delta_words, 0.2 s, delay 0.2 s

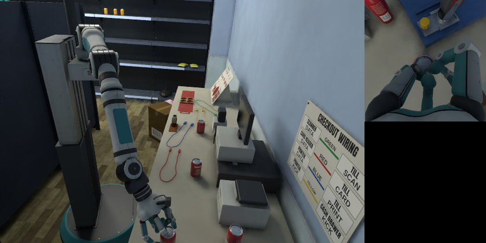R -14 681 481, 54 77 -35, -84 52 -15, 41, tips 0 23 111, 25 -8 108, 26 31 147, 16 -16 83, -42 -17 149. Base. Camera 760, 2 46 89, 100 -5 0

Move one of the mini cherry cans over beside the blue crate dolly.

R down 2 away 1 tipaway 0 open 12t500509479i500500500m504509500r496499510l496502498
